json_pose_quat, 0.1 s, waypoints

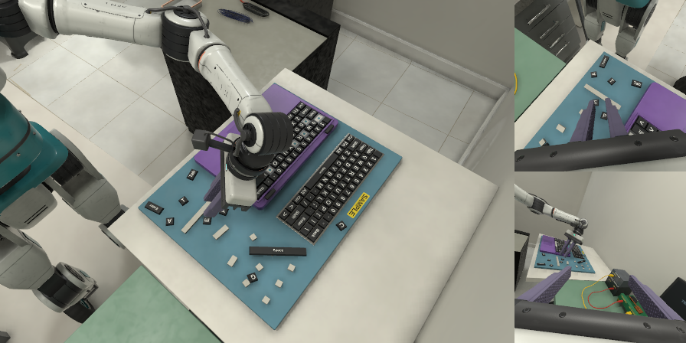R 432 -206 1117, 54 82 -19, 83 -48 29, 128. L 473 252 913, -34 -30 -89, -67 74 1, 23. Base. Camera 747 79 1559, -33 39 -86, 79 62 -2
{"right": {"position": [0.432, -0.206, 1.117], "rotation": [0.213, -0.617, -0.462, -0.600], "gripper": 0.128}, "left": {"position": [0.473, 0.252, 0.913], "rotation": [0.216, 0.352, -0.907, 0.081], "gripper": 0.023}, "base": [0.000, 0.000, 0.000]}

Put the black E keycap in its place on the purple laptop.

{"left": {"position": [0.471, 0.233, 0.894], "rotation": [0.231, 0.289, -0.927, 0.070]}}
